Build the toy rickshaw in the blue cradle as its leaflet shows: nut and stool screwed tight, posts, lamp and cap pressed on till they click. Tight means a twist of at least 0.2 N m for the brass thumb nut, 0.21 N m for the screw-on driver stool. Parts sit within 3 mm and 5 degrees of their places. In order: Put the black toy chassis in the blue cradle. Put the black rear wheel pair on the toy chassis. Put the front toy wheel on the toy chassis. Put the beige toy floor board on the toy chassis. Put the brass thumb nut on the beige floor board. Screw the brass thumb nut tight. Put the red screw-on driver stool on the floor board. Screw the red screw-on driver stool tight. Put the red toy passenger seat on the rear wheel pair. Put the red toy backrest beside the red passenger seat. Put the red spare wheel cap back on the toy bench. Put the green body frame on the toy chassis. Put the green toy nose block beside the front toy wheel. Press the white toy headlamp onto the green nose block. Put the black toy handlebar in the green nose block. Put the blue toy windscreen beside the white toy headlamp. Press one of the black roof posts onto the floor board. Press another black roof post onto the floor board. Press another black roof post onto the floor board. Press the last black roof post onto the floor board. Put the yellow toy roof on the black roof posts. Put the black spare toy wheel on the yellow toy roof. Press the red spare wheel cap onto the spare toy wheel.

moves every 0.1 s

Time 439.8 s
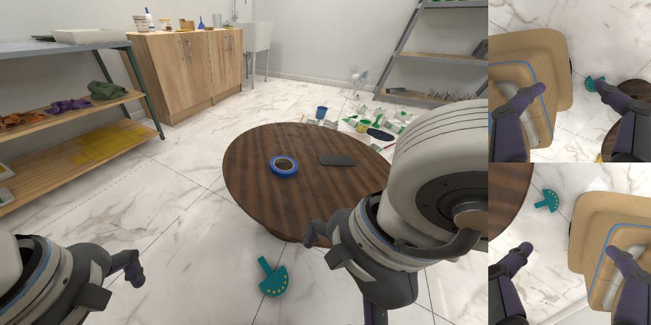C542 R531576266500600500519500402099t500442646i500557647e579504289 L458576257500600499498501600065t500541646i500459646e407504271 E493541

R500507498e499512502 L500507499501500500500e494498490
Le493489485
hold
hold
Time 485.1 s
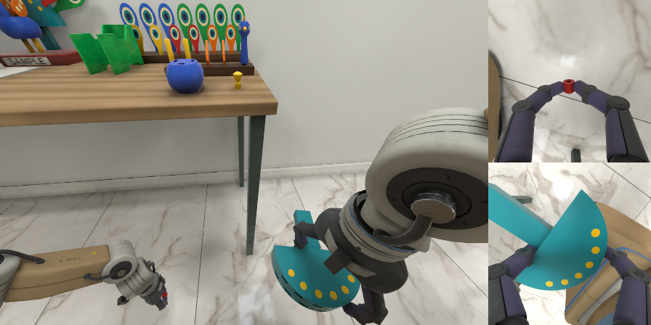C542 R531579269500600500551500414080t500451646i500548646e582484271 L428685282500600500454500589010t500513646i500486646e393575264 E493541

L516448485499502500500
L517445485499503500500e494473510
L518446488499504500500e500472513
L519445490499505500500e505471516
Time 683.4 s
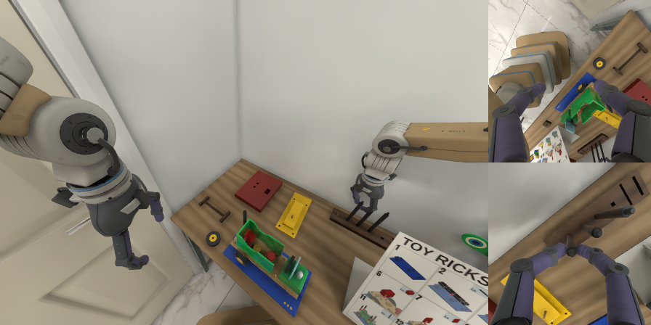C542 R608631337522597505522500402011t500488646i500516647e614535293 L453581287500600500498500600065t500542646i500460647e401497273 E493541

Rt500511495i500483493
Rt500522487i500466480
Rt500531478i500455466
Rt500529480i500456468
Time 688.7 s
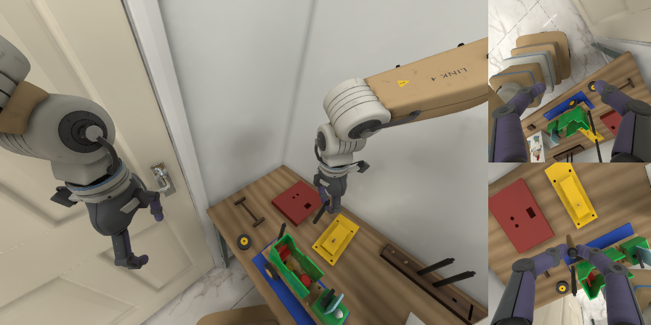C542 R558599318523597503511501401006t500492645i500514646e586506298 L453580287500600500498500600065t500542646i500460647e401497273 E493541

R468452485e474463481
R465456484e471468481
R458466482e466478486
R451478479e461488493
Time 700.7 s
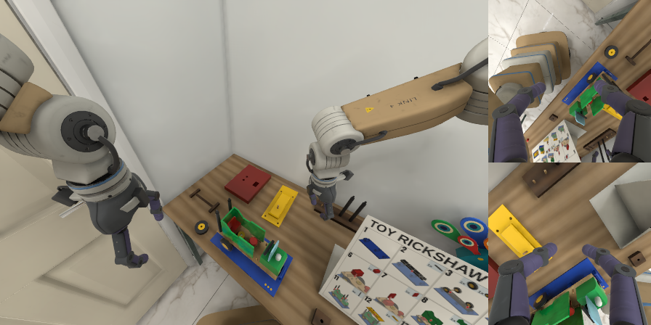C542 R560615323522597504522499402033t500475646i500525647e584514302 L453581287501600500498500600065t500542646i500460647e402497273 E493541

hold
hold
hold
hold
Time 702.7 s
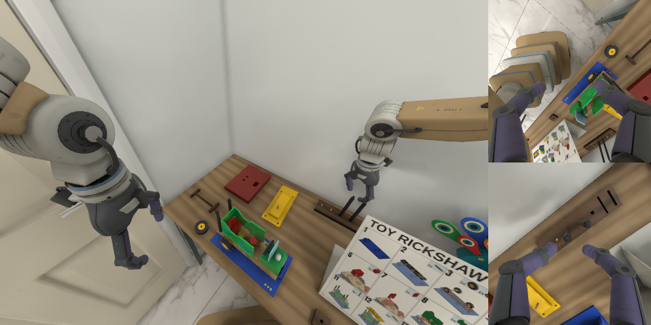C542 R601620341522597504522499402033t500475646i500525647e607525296 L453580287500600500498500600065t500542646i500460647e401497273 E493541

hold
R499499499
R500504499
R501509500
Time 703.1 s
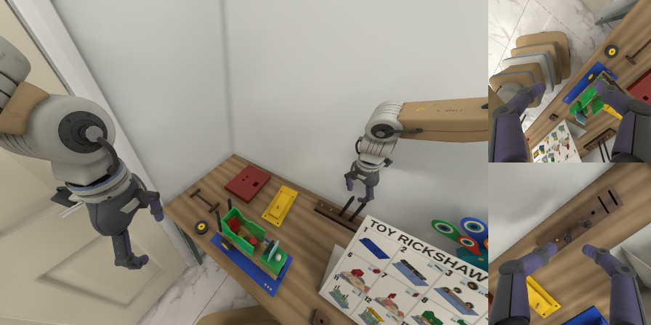C542 R601621341522598505522500402033t500475646i500525647e608526296 L453580287500600500498500600065t500542646i500460647e401497273 E493541

R502514501
R503517501e500518504
R502516501501500500500
R502513500
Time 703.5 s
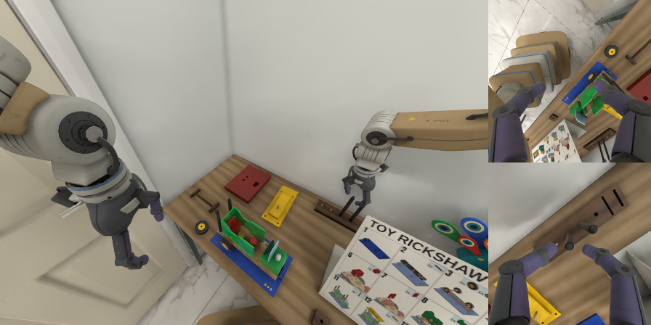C542 R602628342522598505522500402033t500475646i500525647e608532297 L453580287500600500498500600065t500542646i500460647e401497273 E493541

R502509499
R501505499
R500502499
hold
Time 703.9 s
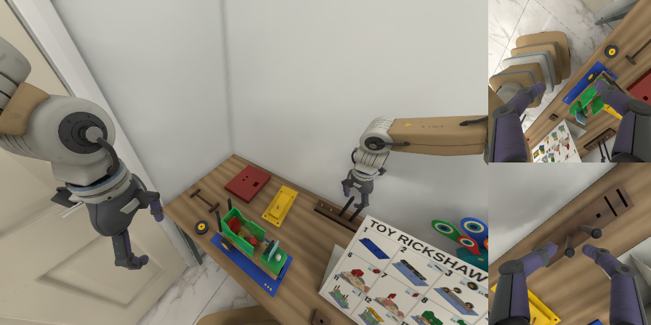C542 R603631342522597505522500402033t500475646i500525647e608534297 L453580287500600500498500600065t500542646i500460647e401497273 E493541

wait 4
R499497498
hold
hold
hold
Rt500506500i500495500
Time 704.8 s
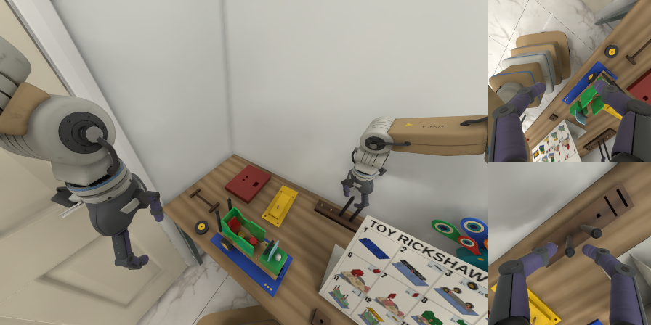C542 R603631342522597505522501402033t500475646i500525647e608533297 L453580287500600500498500600065t500542646i500460647e401497273 E493541

hold
Rt500506500i500495500
Rt500506500i500495500
Rt500506500i500495500
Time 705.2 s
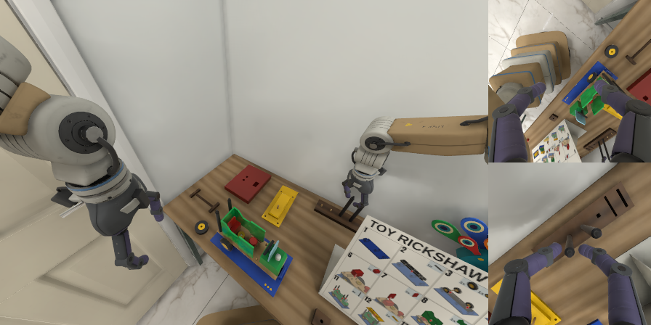C542 R603631342522597505522501402021t500482646i500519647e608533297 L453580287500600500498500600065t500542646i500460647e401497273 E493541

Rt500506500i500495500
Rt500506500i500495500
Rt500506500i500495500
Rt500501499i500498499
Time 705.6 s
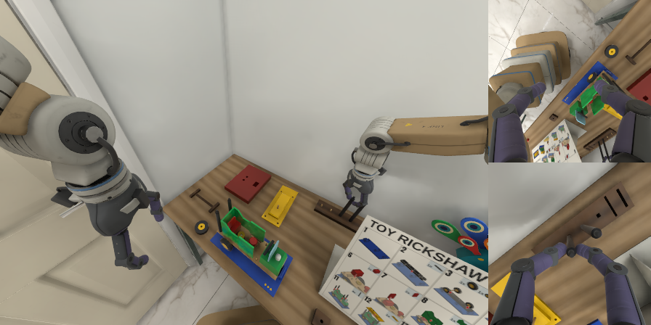C542 R603631342522597505522501402010t500489647i500515647e608533297 L453580287500600500498500600065t500542646i500460647e401497273 E493541

Rt500513493i500479490
Rt500524485i500463477
Rt500532479i500455467
hold
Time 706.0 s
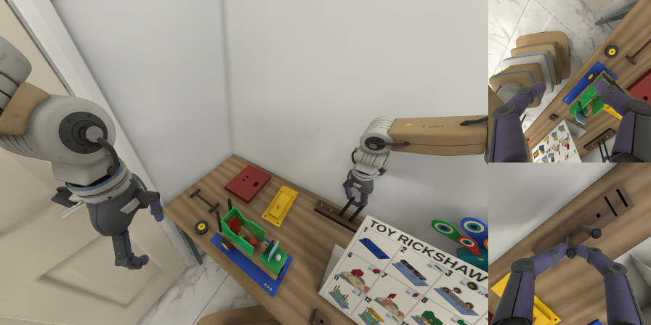C542 R603631342522597505522501402006t500490645i500513646e608533297 L453580287500600500498500600065t500542646i500460647e401497273 E493541

hold
Rt500530481
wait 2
R499493499
R498488498
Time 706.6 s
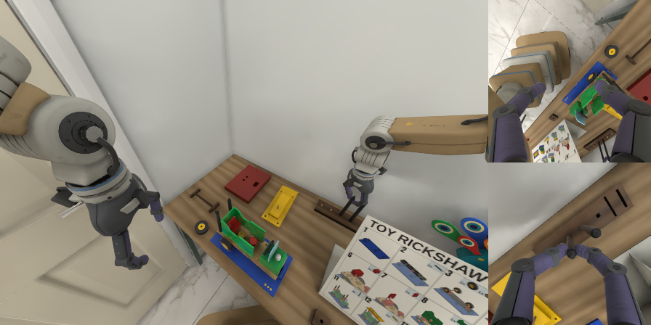C542 R603629342522597505522501402006t500491645i500513646e608533297 L453580287500600500498500600065t500542646i500460647e401497273 E493541

R492482496500498500500
R484479493500494500500t500525485i500461475
R470481487499488501500t500520489i500468482
R457484481499482501500t500515493i500475488
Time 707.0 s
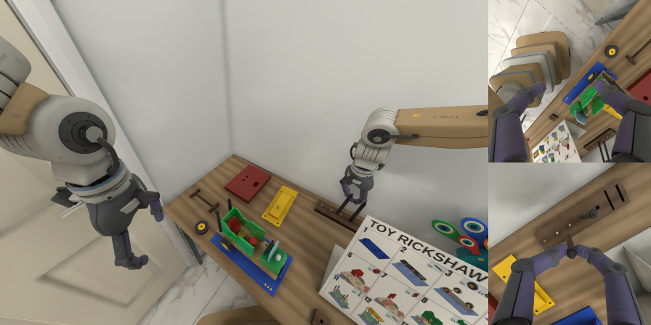C542 R594623339520598507533500406006t500491645i500513646e608529296 L453580287500600500498500600065t500542646i500460647e401497273 E493541

R448488477499478501500t500518491i500470484
R443489476499477501500t500522488i500466480
R442491475498476501500t500525485i500463476e476490511
R441491475499476501500t500528483i500459472e472489512
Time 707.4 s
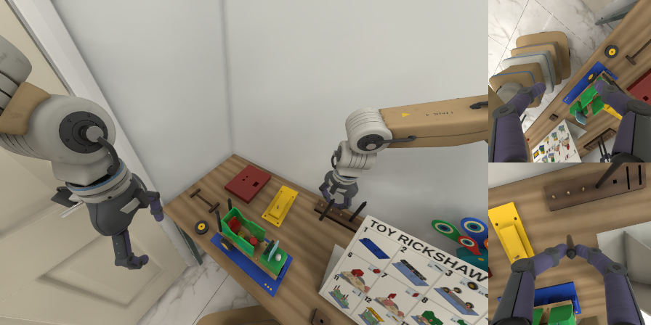C542 R572619330516598513562500421006t500490645i500513646e603525299 L453580287500600500498500600065t500542646i500460647e401497273 E493541

R442491475499476501500t500530480i500456467e469489512
R441490475499476501500i500456468
R442491475500476501500
R442491475500476500500t500529481
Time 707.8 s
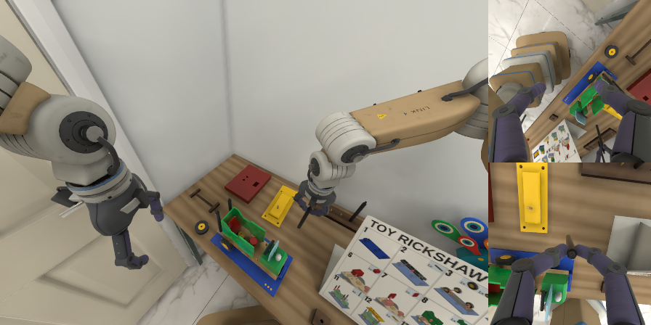C542 R548615321510598518585501447006t500491644i500513646e588520304 L453580287500600500498500600065t500542646i500460647e401497273 E493541

R443491476501476500500
R445492477501477500500t500524486i500461475e450487502
R449494478501479500500t500520490i500467481e450484497
R458497481501483499500t500514493i500475487e458490496
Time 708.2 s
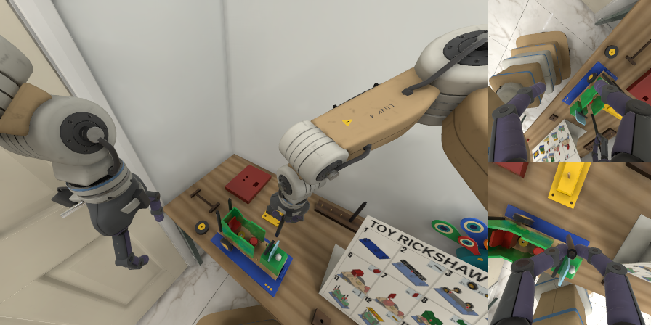C542 R526613313506597522597500475006t500490645i500513646e568515305 L453581287500600500498500600065t500542646i500460647e402497273 E493541

R471501486501488500500t500514494i500476488e472499498
R485503492501493500500t500513494i500477489
R495502497500497501500
Rt500514493
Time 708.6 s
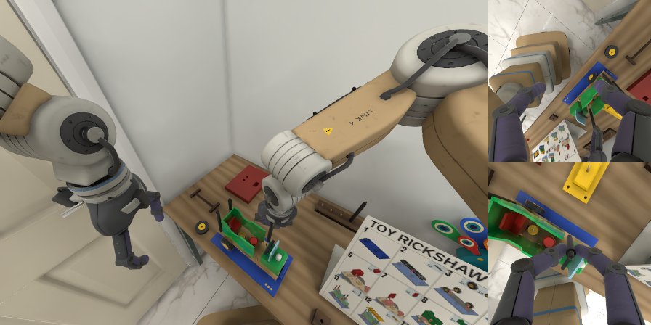C542 R520614310504597523599500485007t500490645i500513646e559515305 L453581287500600500498500600065t500542646i500460647e402497274 E493541

hold
hold
hold
hold
R502499500
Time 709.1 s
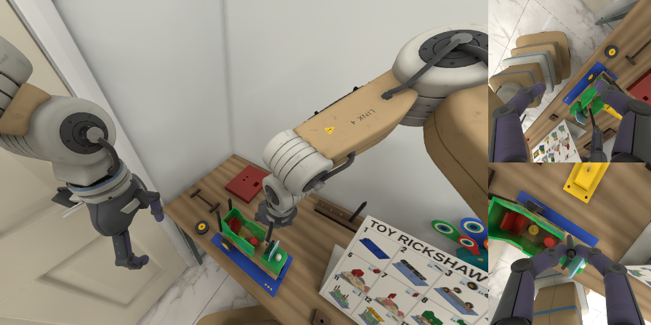C542 R520614310503597522599500484007t500490645i500513646e560516305 L453581287501600500498500600065t500542646i500460647e402497273 E493541

hold
R502499499
hold
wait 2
R500500499
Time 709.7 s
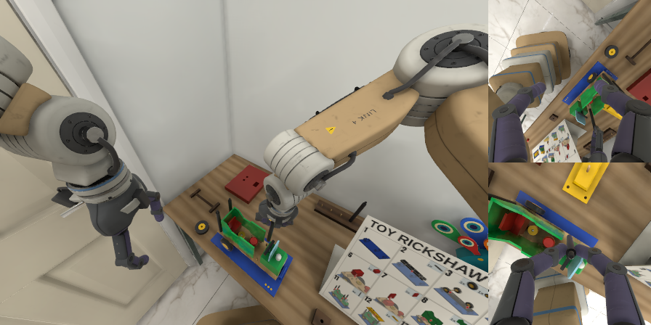C542 R521614311503597522599500484007t500490645i500513646e560516305 L453581287500600500498500600065t500542646i500460647e402497273 E493541

R499502498500500499500
R498504497
R498504496
R498504496
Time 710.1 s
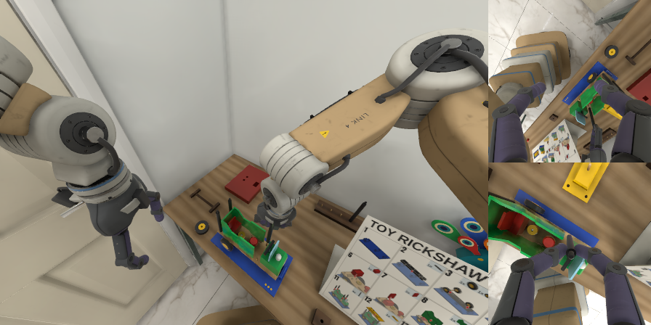C542 R520616310504597522599499484007t500490645i500513646e559517305 L453581287500600500498500600065t500542646i500460647e402497273 E493541

R499503497499500499500
hold
R500499499500500500500
hold
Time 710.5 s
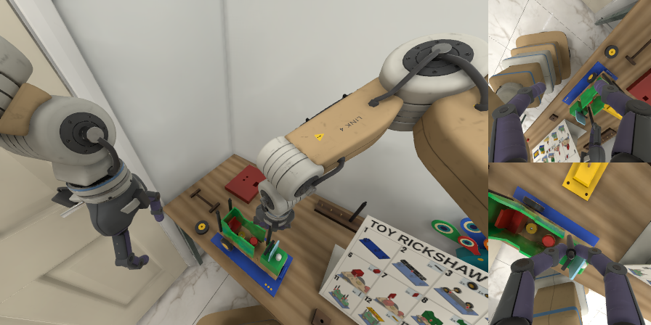C542 R519617310505598522599498484007t500490645i500513646e557518305 L453581287500600500498500600065t500542646i500460647e402497273 E493541

hold
R501499498
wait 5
R501499499
R501500499
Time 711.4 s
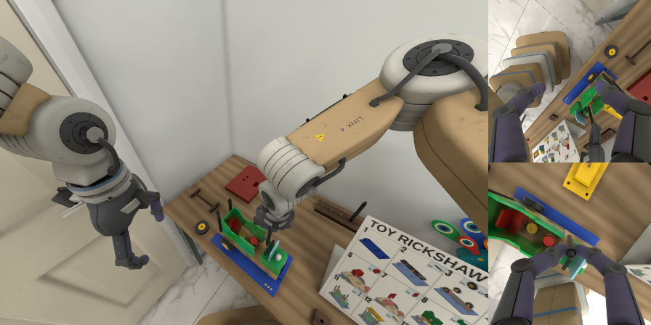C542 R519617309505597522599499484007t500490645i500513646e557518305 L453581287501600500498500600065t500542646i500460647e402497273 E493541

hold
R501501499
hold
R500501499
